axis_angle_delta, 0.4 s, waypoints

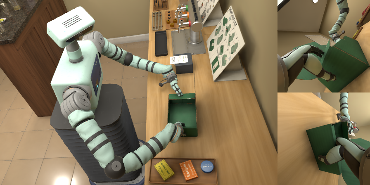R 504 -178 29, 45 5 -89, -10 99 0, 3, tips 12 33 103, 18 49 104, 1 47 102. L 503 44 75, 42 -72 -55, 0 61 -79, 73, tips 12 3 104, 19 -84 105, 4 -82 105. Base. Camera 490 -917 1116, -15 69 -71, 98 4 -18

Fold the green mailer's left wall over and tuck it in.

right position: 0.1 0.0 -0.4; rotation: 0.42 -0.40 0.82 0.2; gripper: 0.0; thumb: 0.2 2.1 -1.0; index: -0.1 -1.4 -0.7; middle: 0.2 -0.9 -0.6
left position: 0.2 -0.9 -0.2; rotation: -0.81 -0.53 0.24 0.5; gripper: 7.2; thumb: 0.0 -0.1 0.1; index: 0.0 0.2 0.1; middle: 0.0 0.0 0.0
base: 0.0 0.0 0.0
